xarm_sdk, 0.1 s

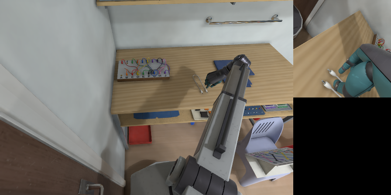R 609 -311 904, 19 -5 -98, -10 99 -7, 3, tips 15 32 122, 16 64 122, 6 36 87, -9 31 78, -19 32 70. Base. Head -5 53. Camera 28 164 1606, 60 -5 -80, -8 -100 0
arm.set_servo_cartesian([608.9, -310.6, 904.4, -175.7, 10.6, -173.5])
arm.set_gripper_position(30)
arm.move_thumb(14.8, 31.7, 121.7)
arm.move_index(15.9, 63.6, 122.5)
arm.move_middle(6.1, 36.3, 86.9)
arm.move_ring(-8.6, 31.2, 77.8)
arm.move_little(-18.6, 31.8, 70.4)
base.move(0.0, 0.0, 0.0)
head.move(-4.6, 53.2)

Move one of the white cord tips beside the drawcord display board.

arm.set_servo_cartesian([611.2, -311.0, 897.5, -175.7, 10.6, -173.5])
arm.set_gripper_position(32)
arm.move_thumb(14.8, 31.4, 121.7)
arm.move_index(15.9, 63.8, 122.7)
arm.move_middle(6.1, 36.2, 86.9)
arm.move_ring(-8.6, 31.0, 76.8)
arm.move_little(-18.2, 32.0, 70.9)
base.move(0.0, 0.2, 0.0)
